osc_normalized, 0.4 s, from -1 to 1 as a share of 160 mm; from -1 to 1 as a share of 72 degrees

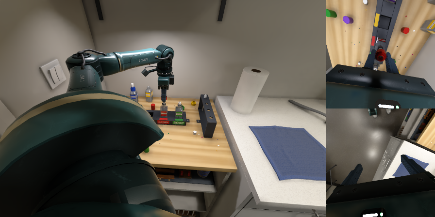R 401 -111 1240, 0 0 -100, 0 100 0, 110. L 372 585 1031, -1 0 -100, 56 83 0, 29. Base. Head 60 38. Camera 73 75 1416, 40 68 -61, 87 -50 0

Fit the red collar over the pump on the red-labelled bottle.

[0.000, 0.000, 0.000, 0.000, 0.000, 0.000, -1.00, -0.001, -0.005, -0.158, 0.000, 0.000, 0.000, 0.53, 0.000, 0.000, 0.000, 0.000, 0.000]
